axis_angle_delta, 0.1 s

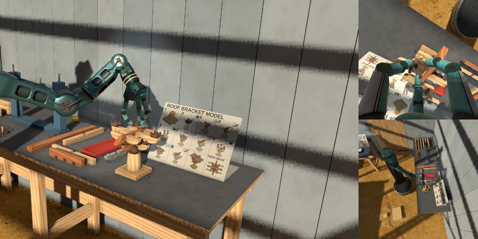R 615 247 274, 10 -2 -99, -86 49 -10, 34, tips 0 -23 152, 23 13 152, -23 13 152. Base. Camera 833 -1088 696, -3 96 -29, 100 6 7

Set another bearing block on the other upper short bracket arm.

position: -0.1 0.0 0.0; gripper: 2.0; thumb: 0.0 0.2 0.0; index: -0.7 -0.2 -0.2; middle: 0.8 -0.2 -0.2
base: 0.0 0.0 0.0
